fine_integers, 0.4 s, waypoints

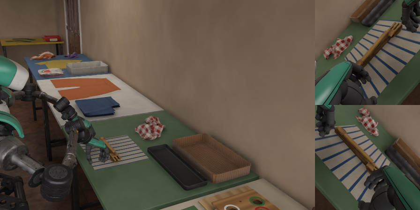R 477 -118 31, -2 0 -100, 97 23 -2, 35, tips 15 22 125, 21 72 125, 4 72 126, -12 73 122, -28 75 109. L 482 97 33, -2 1 -100, -96 26 2, 37, tips 15 -20 124, 21 -71 125, 4 -73 125, -12 -73 122, -27 -75 109. Base. Camera 104 -1391 768, 45 83 -33, 88 -47 3
47651,-11825,3053,-19457,-24488,170,3521,1508,2157,12458,2089,7153,12499,449,7203,12556,-1230,7298,12190,-2780,7469,10901,48218,9728,3301,18985,-24875,-276,3679,1508,-1998,12411,2125,-7052,12504,439,-7302,12509,-1235,-7332,12198,-2748,-7495,10921,0,0,0

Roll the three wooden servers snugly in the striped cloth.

47671,-11879,2090,-19652,-24378,182,3552,1511,2149,12495,2092,7213,12552,445,7286,12512,-1233,7290,12193,-2771,7511,10911,48159,9692,2317,18830,-24981,-219,3510,1504,-2170,12400,2128,-7237,12532,432,-7249,12509,-1238,-7319,12199,-2740,-7479,10921,-19,19,-7
